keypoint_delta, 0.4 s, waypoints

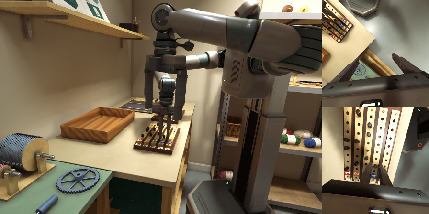R 37 395 914, 0 100 0, 97 0 -23, 25. L 12 164 572, 0 100 1, 64 0 -77, 128. Base. Camera 1229, 1 26 97, 100 -5 0

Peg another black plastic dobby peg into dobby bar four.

R500478503499500500499500500 L500500500500500500500500500 B500500500
